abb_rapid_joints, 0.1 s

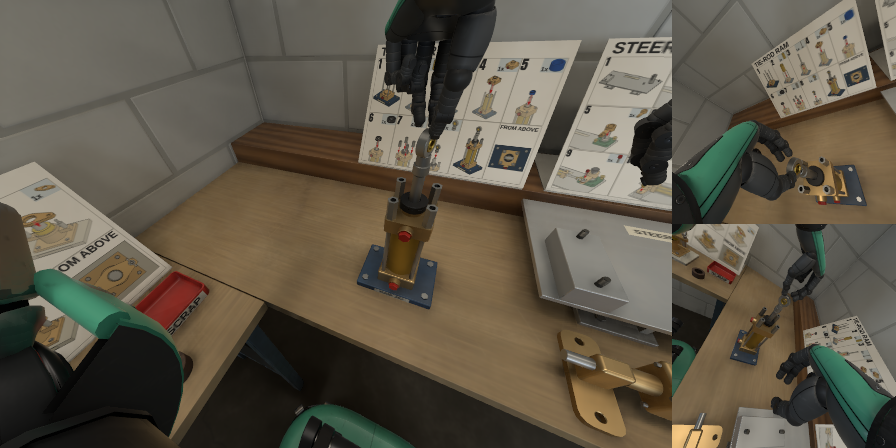R joints 110 66 -69 108 118 -83 -21, 441 -183 1121, 1 0 -100, 34 94 0, 26, tips 14 26 124, 24 67 125, 6 67 125, -10 40 66, -21 39 59. L joints 152 28 -104 109 100 -93 97, 441 49 1151, 0 -2 -100, -92 -40 1, 20, tips 15 -29 124, 24 -64 125, 6 -65 125, -10 -40 66, -21 -39 60. Torso joints 206. Base. Head 24 36. Camera 153 36 1257, 63 33 -71, 40 -91 -7
T_ROB_R: MoveAbsJ [110.2,65.7,-68.8,108.0,118.5,-82.6,-21.5], vmax, fine, tool0;
T_ROB_R: g_MoveTo 25.8;
T_ROB_R: Set_thumb [14.5,26.5,124.0];
T_ROB_R: Set_index [23.7,67.1,125.2];
T_ROB_R: Set_middle [6.2,67.5,124.9];
T_ROB_R: Set_ring [-9.9,40.2,65.9];
T_ROB_R: Set_little [-21.1,38.7,59.3];
T_ROB_L: MoveAbsJ [151.9,28.3,-103.6,108.7,100.4,-93.3,97.3], vmax, fine, tool0;
T_ROB_L: g_MoveTo 20.5;
T_ROB_L: Set_thumb [15.0,-29.0,124.1];
T_ROB_L: Set_index [23.7,-64.1,125.3];
T_ROB_L: Set_middle [6.4,-64.8,124.9];
T_ROB_L: Set_ring [-9.6,-40.1,65.9];
T_ROB_L: Set_little [-21.3,-39.2,59.6];
Set_torso [206.3];
Set_base [0.0,0.0,0.0];
Set_head [24.1,36.1];

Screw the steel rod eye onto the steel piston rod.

T_ROB_R: Set_thumb [14.6,26.4,124.0];
T_ROB_R: Set_ring [-10.3,39.5,65.4];
T_ROB_R: Set_little [-20.7,38.6,59.2];
T_ROB_L: MoveAbsJ [153.7,17.5,-108.6,98.9,108.5,-104.2,118.8], vmax, fine, tool0;
T_ROB_L: Set_thumb [14.9,-29.1,124.0];
T_ROB_L: Set_index [23.9,-64.8,125.2];
T_ROB_L: Set_ring [-9.6,-40.1,66.0];
T_ROB_L: Set_little [-21.1,-39.2,59.6];
